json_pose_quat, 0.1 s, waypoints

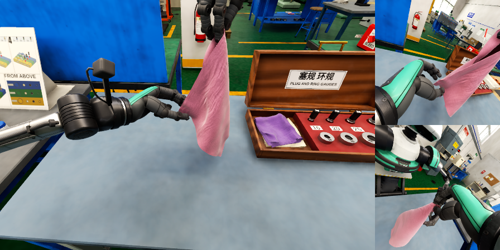R 474 -24 355, -19 18 -97, -69 68 26, 0, tips 14 44 123, 24 52 124, 6 54 124, -11 43 56, -22 42 51. L 470 40 182, 6 -90 -43, -100 -7 0, 29, tips 15 -25 125, 24 -68 125, 6 -69 125, -10 -40 66, -21 -39 60. Base. Head 4 36. Camera 150 6 442, 71 6 -70, 7 -100 -1
{"right": {"position": [0.474, -0.024, 0.355], "rotation": [0.052, 0.384, -0.914, -0.120], "gripper": 0.000, "thumb": [0.014, 0.044, 0.123], "index": [0.024, 0.052, 0.124], "middle": [0.006, 0.054, 0.124], "ring": [-0.011, 0.043, 0.056], "little": [-0.022, 0.042, 0.051]}, "left": {"position": [0.470, 0.040, 0.182], "rotation": [0.362, 0.618, -0.579, 0.391], "gripper": 0.029, "thumb": [0.015, -0.025, 0.125], "index": [0.024, -0.068, 0.125], "middle": [0.006, -0.069, 0.125], "ring": [-0.010, -0.040, 0.066], "little": [-0.021, -0.039, 0.060]}, "base": [0.000, 0.000, 0.000], "head": [0.071, 0.628]}

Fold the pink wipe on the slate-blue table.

{"right": {"position": [0.475, -0.024, 0.355], "rotation": [0.052, 0.381, -0.915, -0.120], "thumb": [0.017, 0.055, 0.118], "index": [0.022, 0.047, 0.122], "middle": [0.006, 0.048, 0.121], "ring": [-0.010, 0.042, 0.056], "little": [-0.021, 0.041, 0.051]}, "left": {"position": [0.471, 0.040, 0.182], "rotation": [0.366, 0.613, -0.580, 0.392], "gripper": 0.021, "thumb": [0.015, -0.031, 0.125], "index": [0.024, -0.064, 0.125], "middle": [0.007, -0.064, 0.125], "ring": [-0.010, -0.040, 0.065], "little": [-0.022, -0.039, 0.060]}, "head": [0.066, 0.623]}
